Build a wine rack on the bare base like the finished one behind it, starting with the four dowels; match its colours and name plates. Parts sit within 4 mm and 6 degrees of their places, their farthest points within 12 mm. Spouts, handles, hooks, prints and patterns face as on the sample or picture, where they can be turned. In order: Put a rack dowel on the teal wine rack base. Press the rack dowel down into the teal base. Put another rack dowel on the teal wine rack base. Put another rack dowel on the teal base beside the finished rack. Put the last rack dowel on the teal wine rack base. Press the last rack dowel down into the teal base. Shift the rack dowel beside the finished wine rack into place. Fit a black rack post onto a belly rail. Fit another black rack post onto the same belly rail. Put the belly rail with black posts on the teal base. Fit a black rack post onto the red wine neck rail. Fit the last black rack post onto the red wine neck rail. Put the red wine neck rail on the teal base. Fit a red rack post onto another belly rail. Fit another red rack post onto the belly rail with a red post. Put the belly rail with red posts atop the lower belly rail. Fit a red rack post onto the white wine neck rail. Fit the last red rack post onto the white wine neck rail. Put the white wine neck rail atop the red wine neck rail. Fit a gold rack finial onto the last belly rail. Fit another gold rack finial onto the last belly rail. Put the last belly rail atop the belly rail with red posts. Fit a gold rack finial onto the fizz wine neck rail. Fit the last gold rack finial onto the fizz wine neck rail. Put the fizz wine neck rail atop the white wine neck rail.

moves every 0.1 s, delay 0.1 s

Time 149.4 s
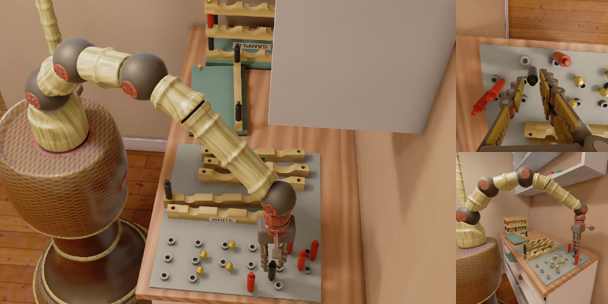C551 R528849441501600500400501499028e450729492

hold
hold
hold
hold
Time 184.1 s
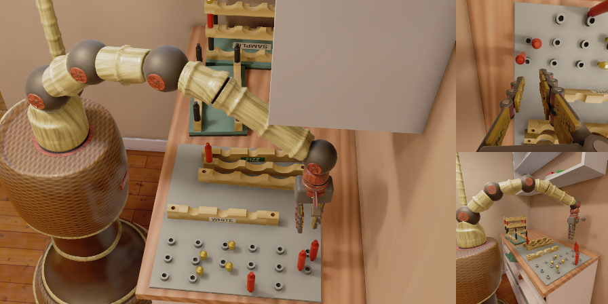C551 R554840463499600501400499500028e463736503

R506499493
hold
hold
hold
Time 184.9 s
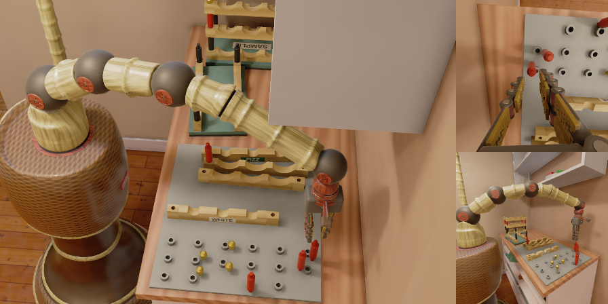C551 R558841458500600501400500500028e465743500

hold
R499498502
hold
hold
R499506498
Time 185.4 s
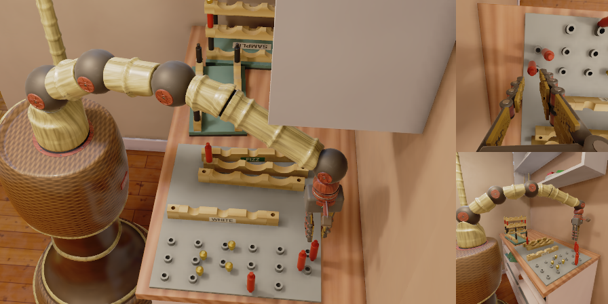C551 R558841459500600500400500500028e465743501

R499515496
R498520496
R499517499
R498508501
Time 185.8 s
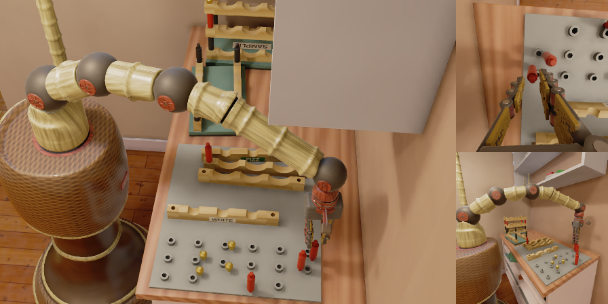C551 R558848457499600501400499500028e466746499

hold
R499497501
R499498501500500499472
hold
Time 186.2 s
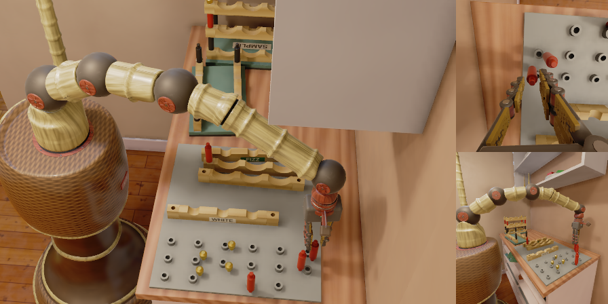C551 R558849457500600501400500500028e467747499

hold
R498498501
hold
hold
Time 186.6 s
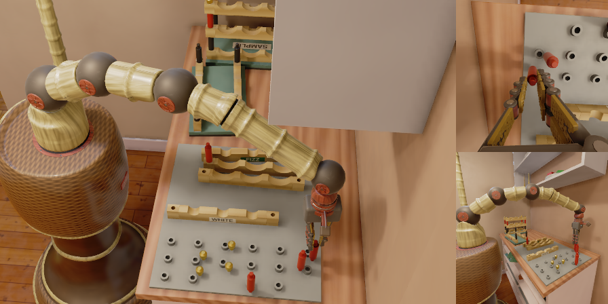C551 R558849457500600501400500500014e466747499

hold
hold
hold
hold
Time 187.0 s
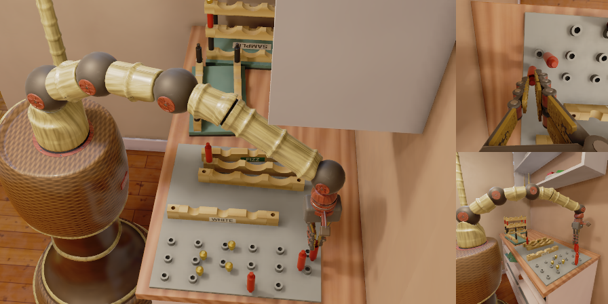C551 R558849457500600501400500500010e466747499

hold
hold
R498497501
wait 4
R498490501
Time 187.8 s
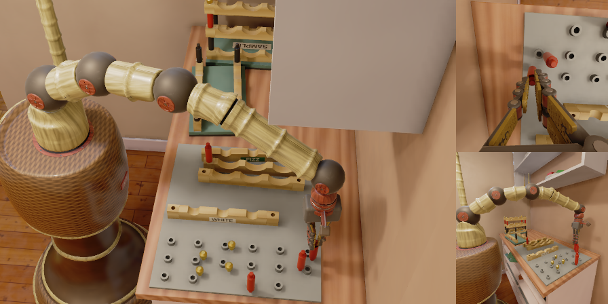C551 R558849457500600501400500500010e466747499

R498482502
R498477504
R498478510
R499478524
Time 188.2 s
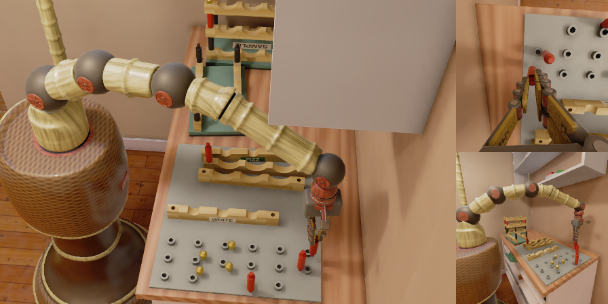C551 R558843458501600501400501500010e465743500

R499480538
R498484547
R498488551
R498492552500500501500
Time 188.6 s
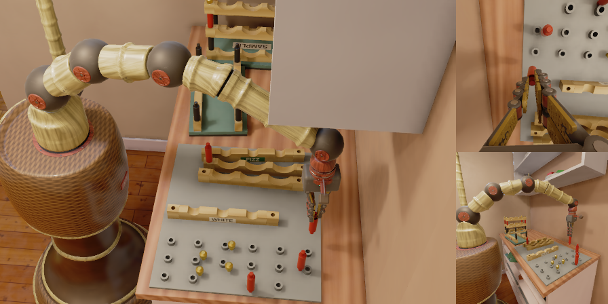C551 R558836474501600500400501500010e463734508

R498493550
R498495543
R499496534
R498497529
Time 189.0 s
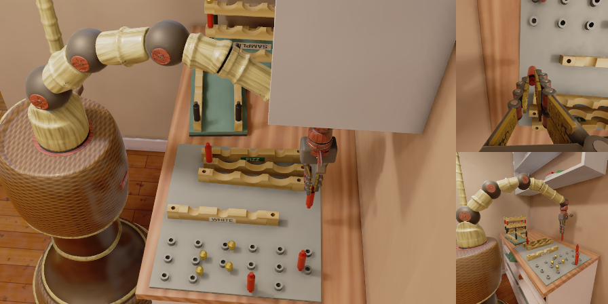C551 R558834494500600499400500500010e462727518

R498497528
R498497535
R498497544
R498498550
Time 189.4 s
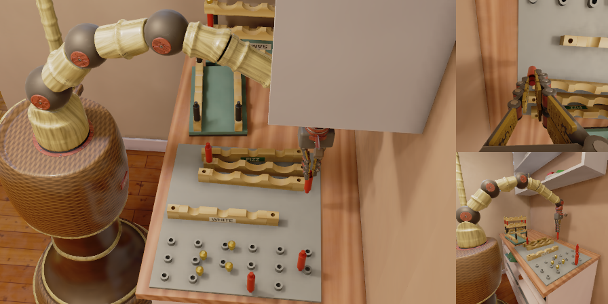C551 R558833508500600500400500500010e461724525

R498498551
R498500548
R498501543
R498504531
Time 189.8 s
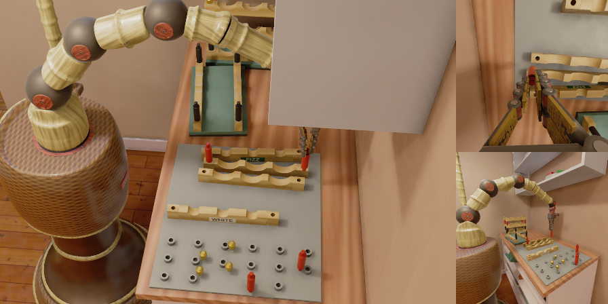C551 R558834529500600499400500500010e461722535

R498504518
R499503507
hold
hold
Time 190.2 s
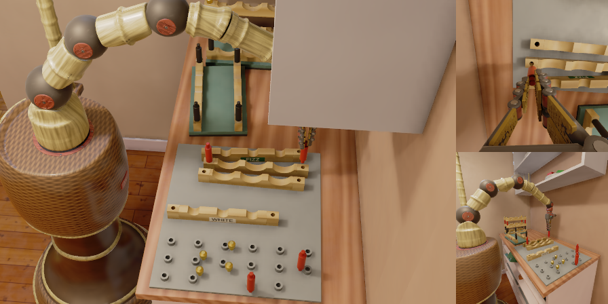C551 R558836537500600500400500500010e461722540

hold
R498498500
hold
R498498499
R498498498
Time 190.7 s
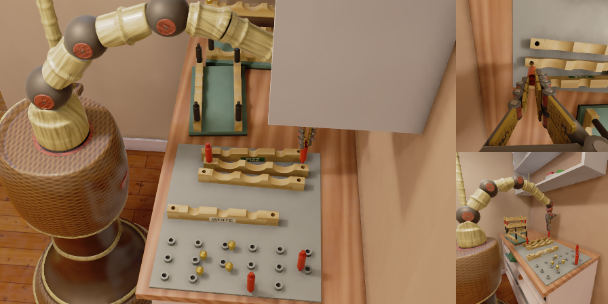C551 R558836537500600500400500500010e461722540

hold
hold
hold
R499502495500500499500
R499506492501500498500
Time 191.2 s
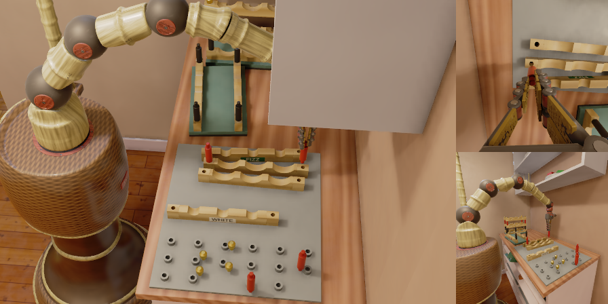C551 R557836536500600500400500500010e461722540

R499506493
R499503496
R499502499
R498503500
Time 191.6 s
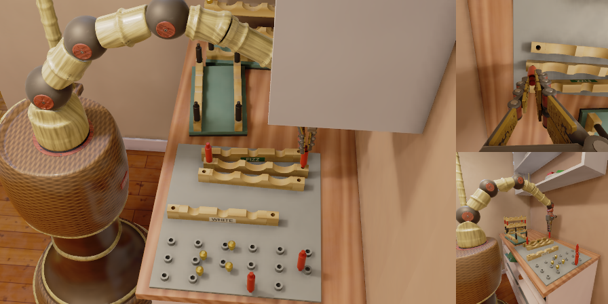C551 R558839534501600501400501500010e461723538

R498505500
R497507500500500501500
R496510500
R497512499
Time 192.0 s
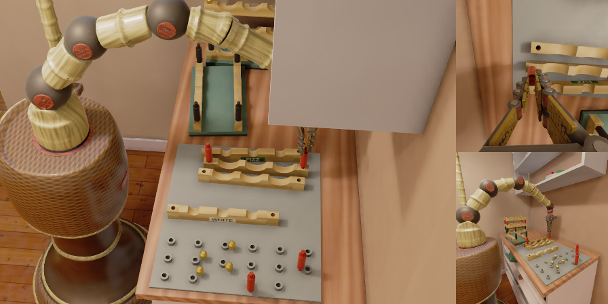C551 R557841534501600501400501500010e462724538

R497514499
R496516499
R495517500
R494516500500500502500
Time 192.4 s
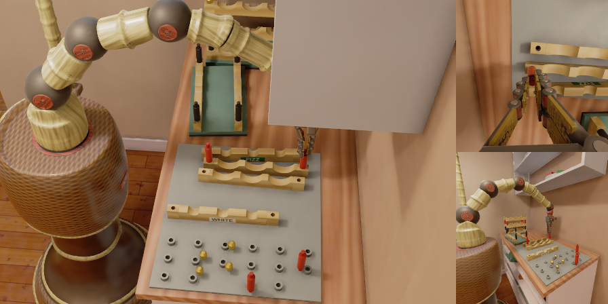C551 R557844534501600501400501500010e463726538

R493517500
hold
hold
R494517499
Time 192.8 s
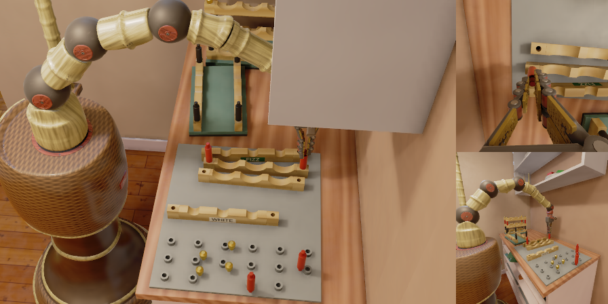C551 R558844534501600500400501500009e463726538

R495515499
R496507499501500501500
R498499499500500500512
R498498499
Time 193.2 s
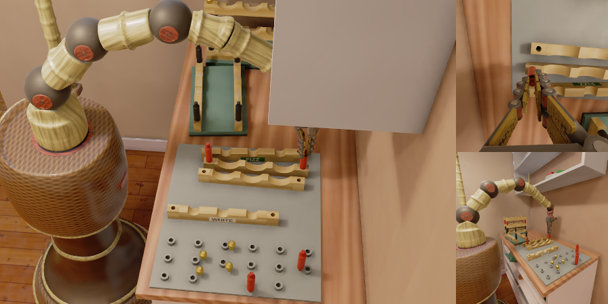C551 R558844534501600501400501500009e464727538

R498497500
hold
hold
hold
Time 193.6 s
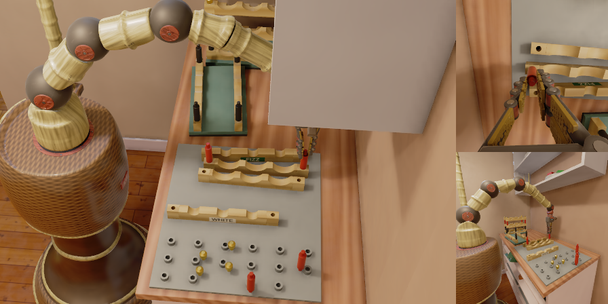C551 R558844534500600500400500500021e463726538

R499497499500500499514
R499491499
R498484499500502500500
R498478499501509500500
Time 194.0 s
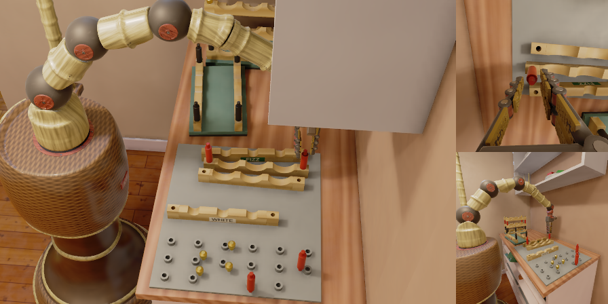C551 R558842534501600500400501500034e462725538

R496478500501516500500
R493478500500519500500
R490480500500519500500
R485486501500519501500
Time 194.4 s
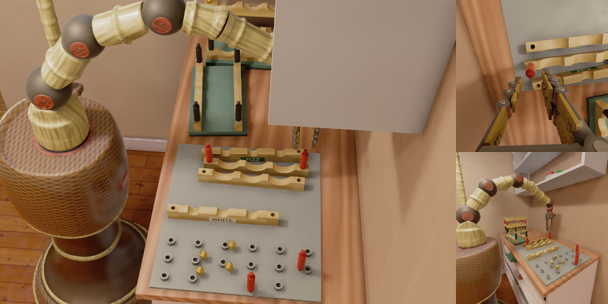C551 R556833534501600500403501523035e459720539

R481492501500519501500
R479500501500519500500
R479504501501519500500
R479508501501519501500
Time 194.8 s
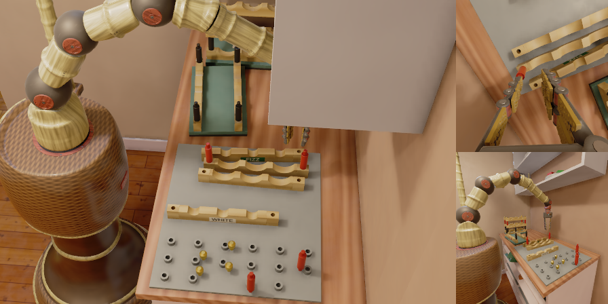C551 R549831535501600500413501549035e454714539

R481509501500519501500
R482511501500518500500
R482511501500518500500
R482511501500519500500
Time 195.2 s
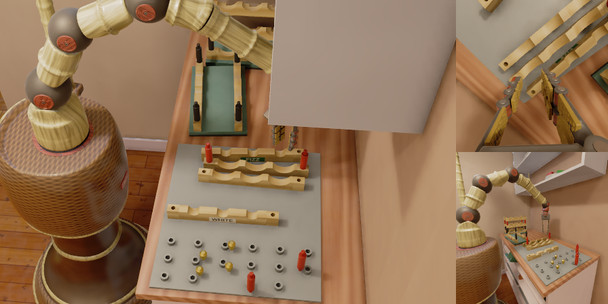C551 R541836536501600500430501571035e450712540

R483512501501519500500
R483513501501519500500
R484513500500519500500
R483513501500519501500
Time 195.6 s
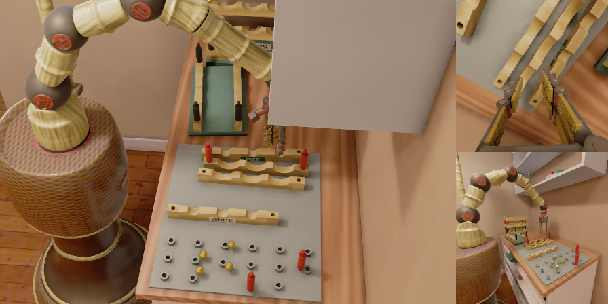C551 R534842536501600500453500588035e448711540

R484513501500519501500
R484514501500519500500
R485513501501519500500
R484513501501518500500
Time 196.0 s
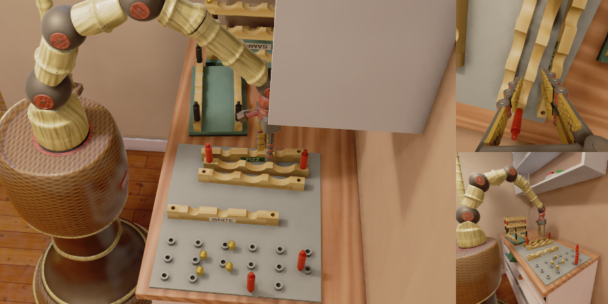C551 R528849537500600500479500598035e447711540

R484513501500518500500
R485512501500517500500
R487510501500515500500
R492506500500509500500
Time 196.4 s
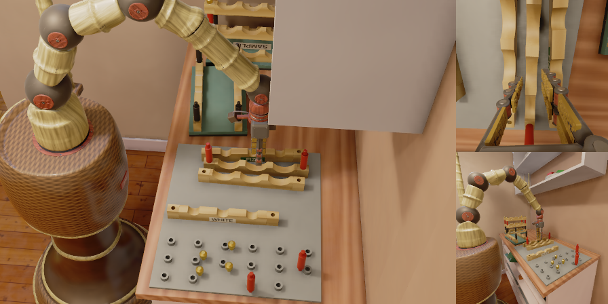C551 R522855538500600500505500600035e446711540

hold
R500497499
hold
hold
hold
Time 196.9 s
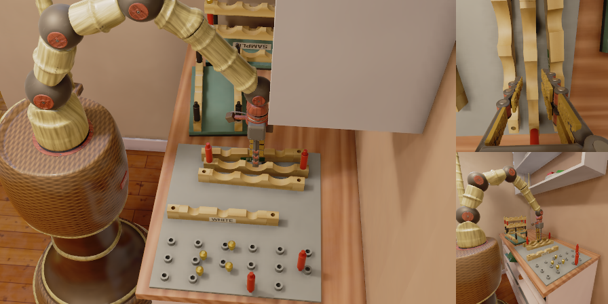C551 R521856538500600500510500599035e446712541

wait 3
R500506498
R500514498
R499520498
R499521499
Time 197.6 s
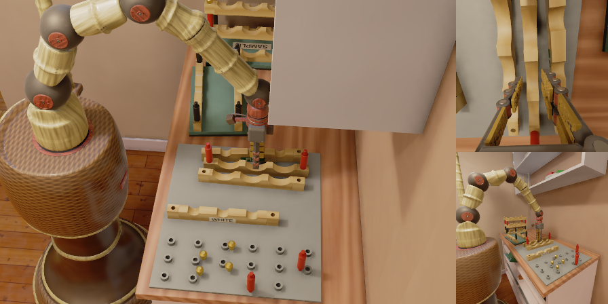C551 R521859538500600500510500599035e448714540

R499519499
R498516500
R498508500
hold
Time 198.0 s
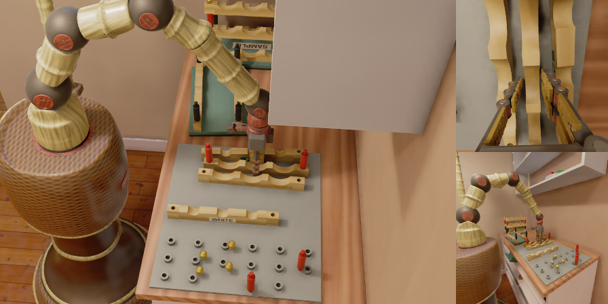C551 R521868538500600500510500599035e452719540

R499498499
R499498499500500500465
hold
hold
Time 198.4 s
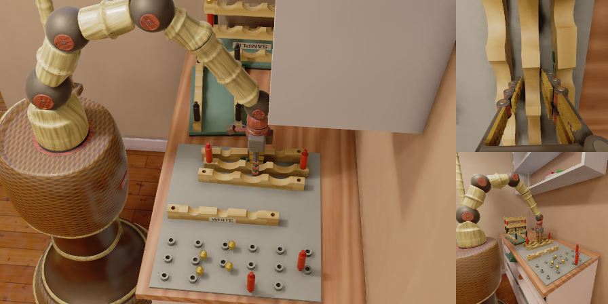C551 R521869538500600500510500599035e452719540

hold
hold
hold
hold
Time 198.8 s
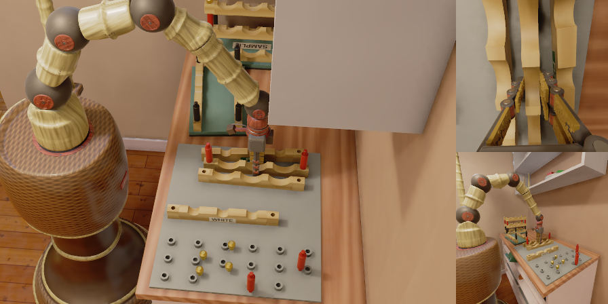C551 R521868538500600500510500599026e452719540

hold
hold
hold
R499489499
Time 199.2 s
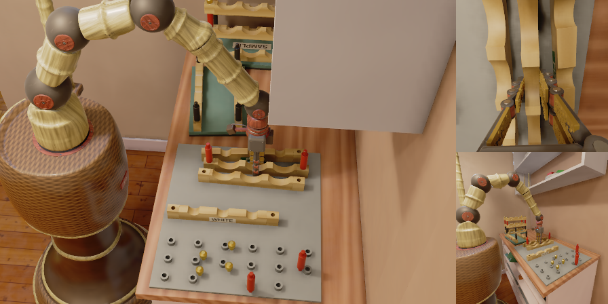C551 R521868538500600500510500599025e452719540

R499479499
R499472500501497500500
R498472500501493500500
R497471502500488500500
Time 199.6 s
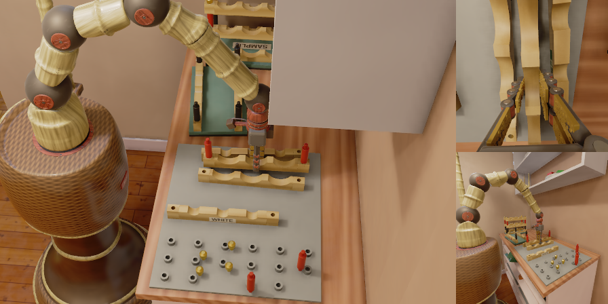C551 R521861538500600500507500600025e449715540

R497469505500483500500
R496469510500481500500
R495470514500481500500
R493472517500481500500
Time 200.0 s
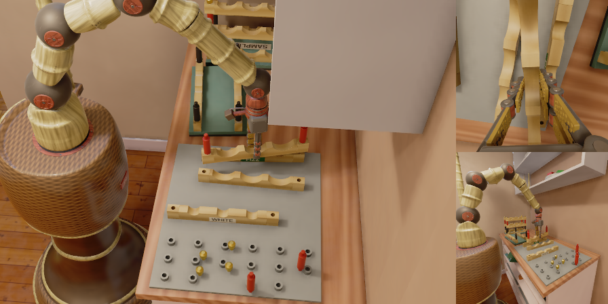C551 R520849541500600500482500598025e443708541

R492475519500481500500
R492477521500481500500
R492479523500481501500
R491481525500481501500
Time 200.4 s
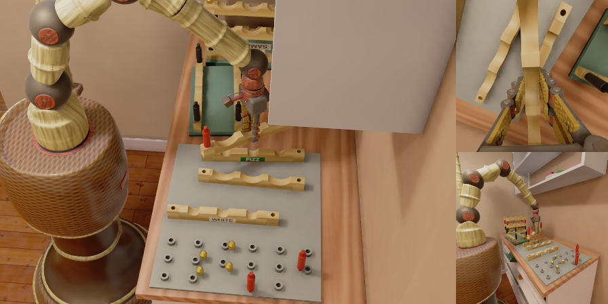C551 R517839550500600500455500589025e436702545

R491484526500481500500
R490486527500481500500
R489487527501481500500
R490487527501481500500
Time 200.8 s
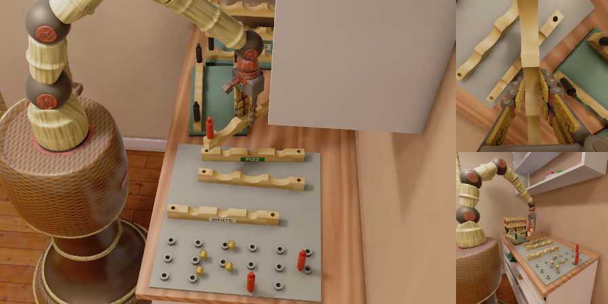C551 R514833561500600499432500573025e432699550

R490488526501481500500
R491490525500482500500
R491491524500484500500
R490491525500483500500
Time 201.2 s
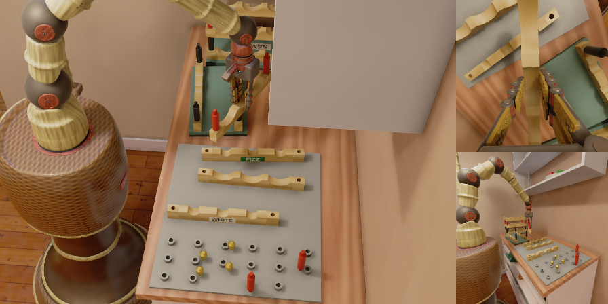C551 R510829573500600500414500552025e428696554

R490491527501482500500
R490491528501481500500
R489491528500481500500
R489491528500481500500
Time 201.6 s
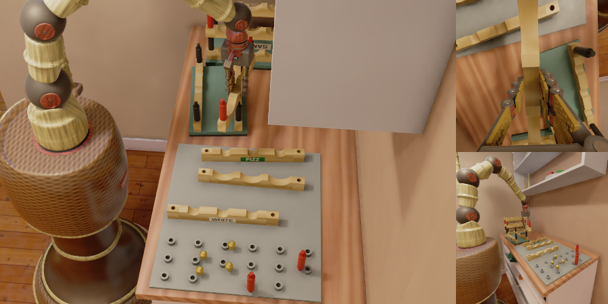C551 R506826585500600500404500526025e425695559

R489491529500482500500
R489492530501485500500
R489494531501490500500
R490498526
